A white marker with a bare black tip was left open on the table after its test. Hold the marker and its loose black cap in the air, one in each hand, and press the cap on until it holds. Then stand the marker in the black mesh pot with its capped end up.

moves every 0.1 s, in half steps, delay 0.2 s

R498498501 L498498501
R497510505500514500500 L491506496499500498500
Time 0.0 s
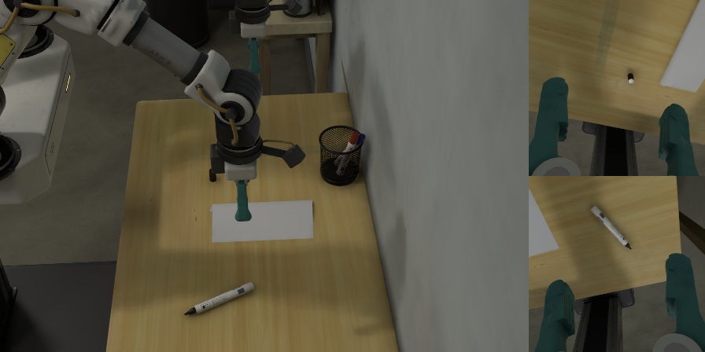C542 R485723484500600500504500400072e417632496 L488728591500600500504500400072e420637590

R499528511500538500500 L481520490501500496500
R499552519500566500500 L469538483500500492500
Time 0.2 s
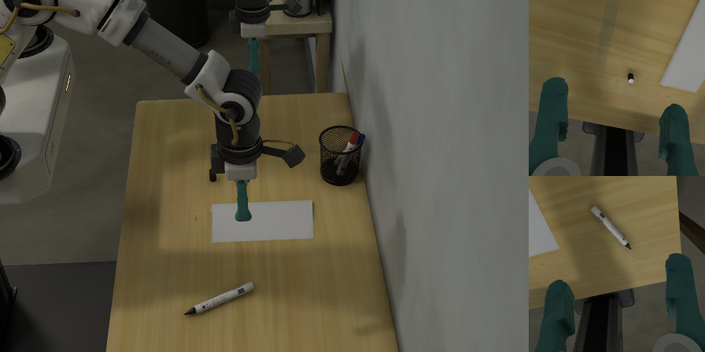C542 R485723484500600500504500400072e417632496 L488728591500600500504500400072e420637590

R500570523500590500500 L459552478499500490500
R498578525500602500500 L454560475499500488500
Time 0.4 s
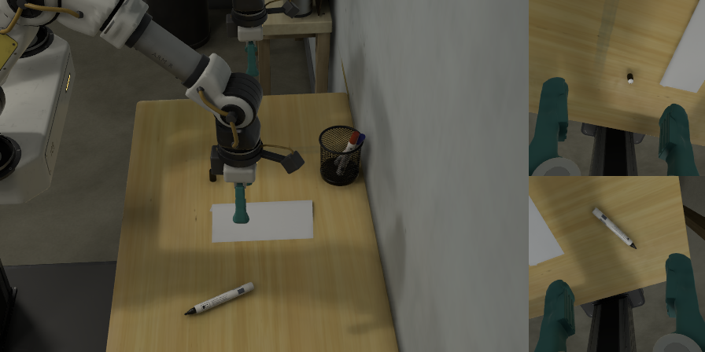C542 R485727486499600500483500401072e420633498 L486732590502600500504500400072e419636589

R498580525499608498500 L452562473501500487500
R498578523499608498500 L452564473501500487500
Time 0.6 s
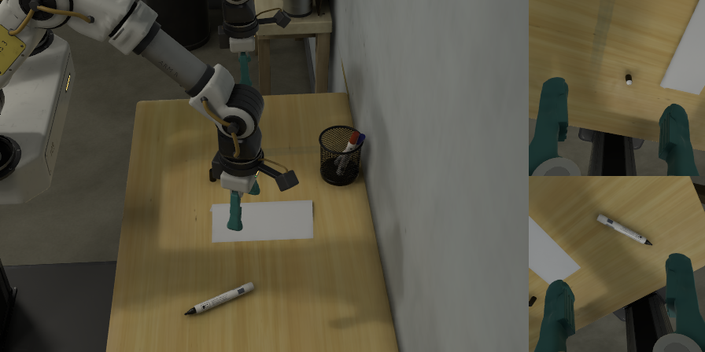C542 R485733487499600500461500408072e421635499 L483736588505600500504500400072e418635589

R497576521499608498500 L454562475500500485500
R497574519500608500500 L455564477500500485500
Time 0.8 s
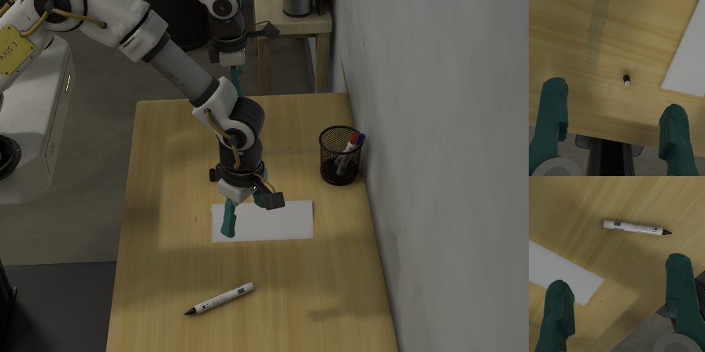C542 R485743490499600500425500433072e426640503 L477743584510599501504500400072e418635587

R499572519500608500500 L457566476500500485500
R499570519499610498500 L457568476500500485500
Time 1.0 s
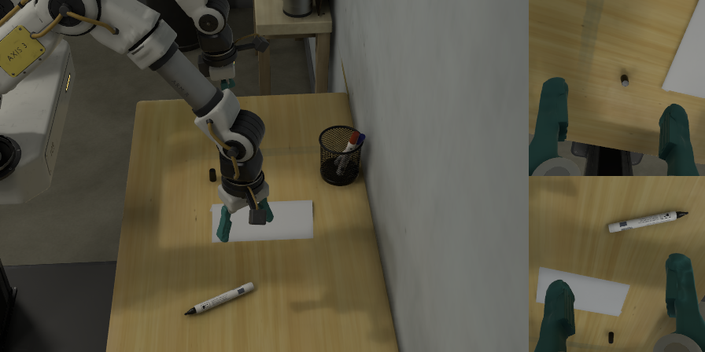C542 R485748491500600500411500455072e428642505 L474748583514599501505500400072e418635586

R500570516499610498500 L459568478500500484500
R498568515499610498500 L459570478501500481500
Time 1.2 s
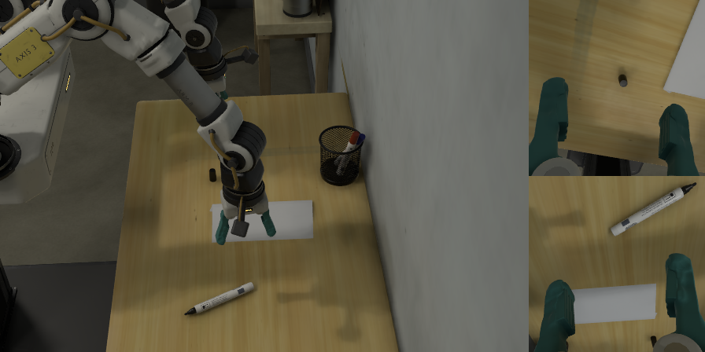C542 R485755493499600500401499488072e431646508 L471754580518598501504500400072e419636584

R499564513500608500500 L462572479501500481500
R499556511499600498500 L468566481502500483500
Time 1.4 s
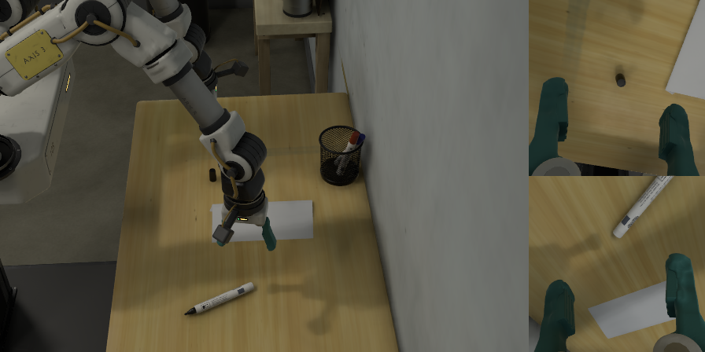C542 R485762495500600500403500523072e434650511 L467761578523597501505500400072e421639581

R498550509499590498500 L474560486500500484500
R498540507499572498500 L481548489500500485500
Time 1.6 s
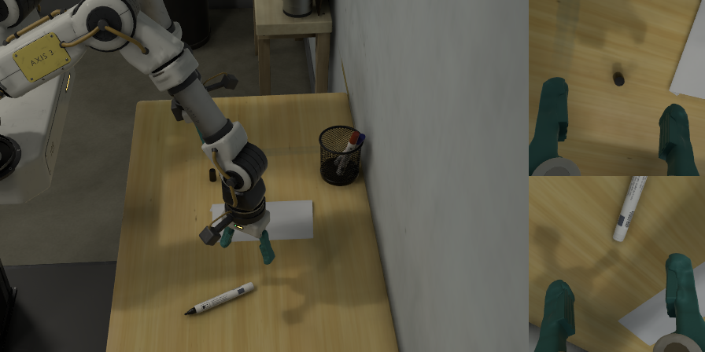C542 R485768496499600500416499555072e436655514 L464768576529596502505500400072e423642576

R499528504500554500500 L483536492499500490500
R499516502500534500500 L491522496500500494500
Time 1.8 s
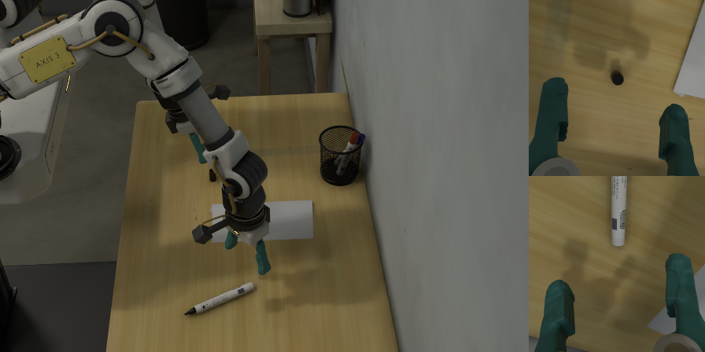C542 R485773497500600500439500579072e438661517 L461775575535594502505500400072e427649570

R499506502
hold
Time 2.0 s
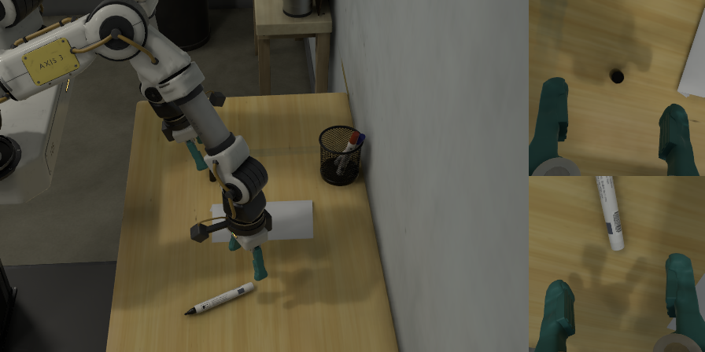C542 R485775497500600500450500587072e439663518 L460777574537593502505500400072e428652568

hold
hold
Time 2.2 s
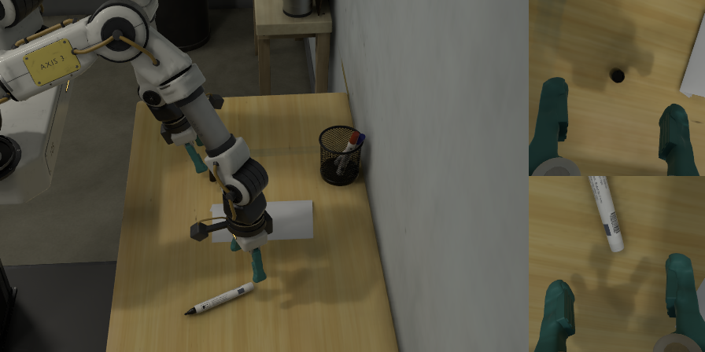C542 R485776497500600500452500588072e439664518 L460778574537593502505500400072e428652568

hold
hold
R496496501 L498496501
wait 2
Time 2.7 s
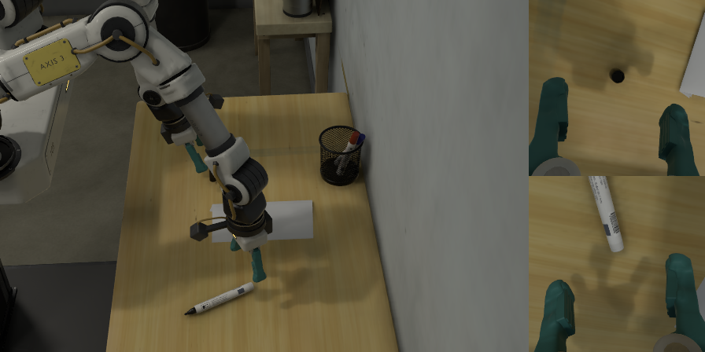C542 R485776497500600500452500588072e439664518 L460778574537593502505500400072e428652568

hold
R476508488500500500494 L508510500500500500494
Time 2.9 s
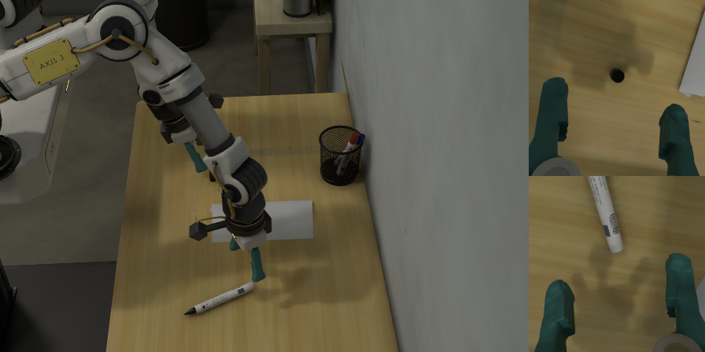C542 R485775497500600500452500588072e439663518 L460777574537593502505500400072e428652568

R452520473500502500487 L518522499500500500487
R428536461 L523536500
R421548458500502500481 L521544501499500498481
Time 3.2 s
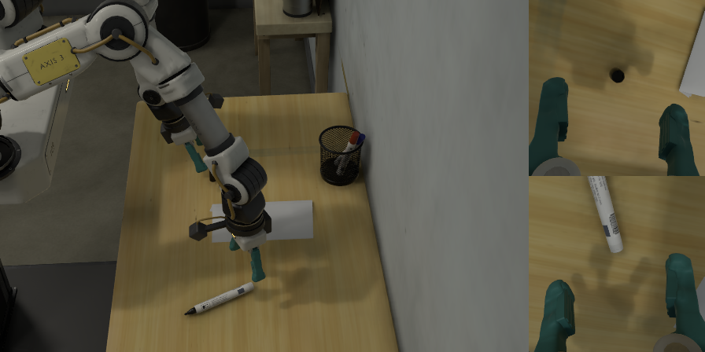C542 R484776497500600500451500587072e439663518 L460778574537593502505500400072e428652568

R431556464 L513546501
R448556474500500500493 L506540500500500500493
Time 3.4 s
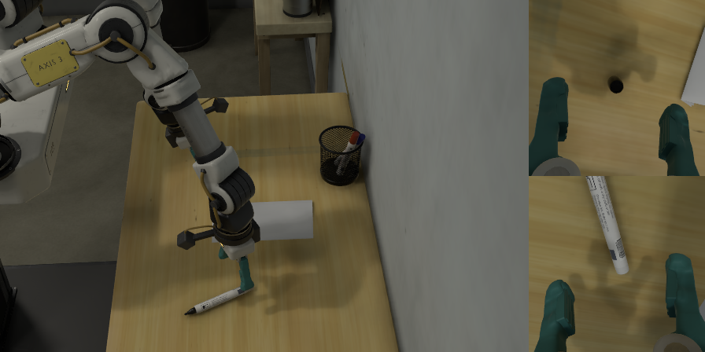C542 R478779493500600500452500588070e439662515 L463781574537593502505500400068e430656568

R469544485 L502528501
R484532494500500500494 L501518502500500500494
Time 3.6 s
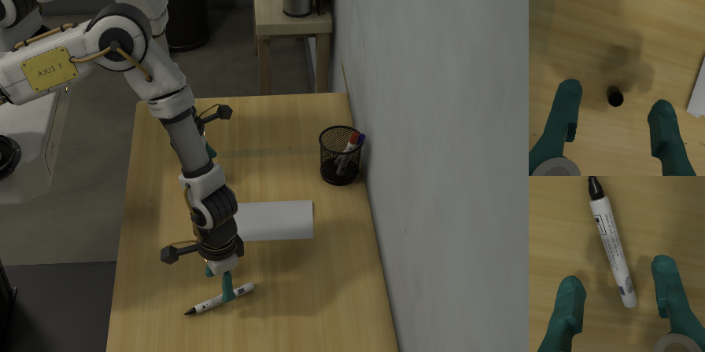C542 R470786489500600500453500588048e441664508 L465787574538593502505500400048e433662568

R495520497 L498510501
R498512501 L498506501
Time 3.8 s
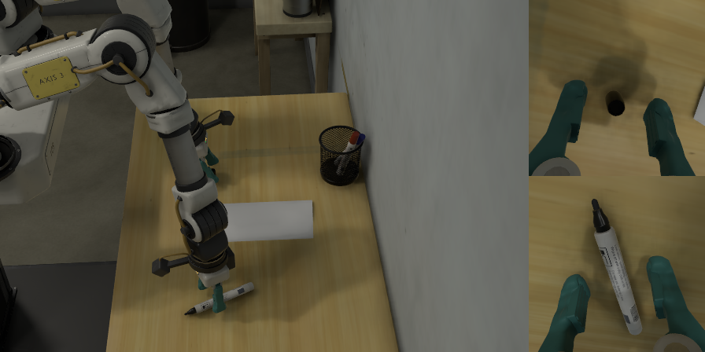C542 R468789488500600500453500588046e442666507 L465789574537593502505500400046e433663568

R498504501
hold
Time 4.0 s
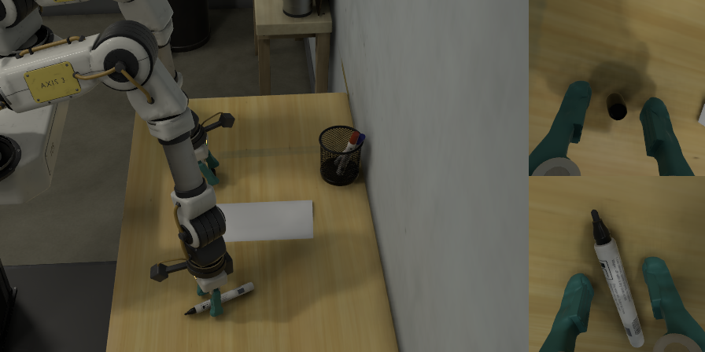C542 R467792487500600500452500588040e442667506 L465790574537593502505500400040e434665568

hold
R498498501500500500460 L498498501500500500460
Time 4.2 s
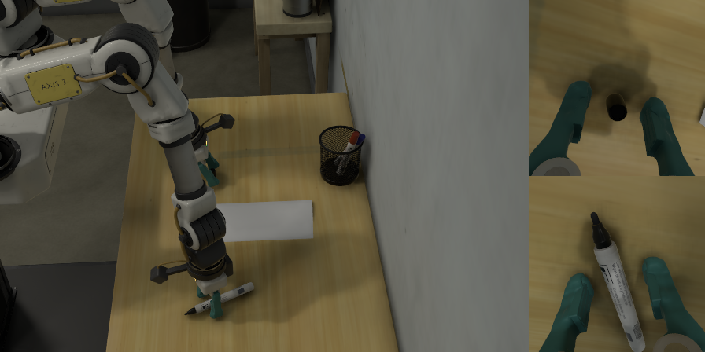C542 R467792487500600500453500588040e443668506 L465791574537593502505500400040e434665568

hold
hold
hold
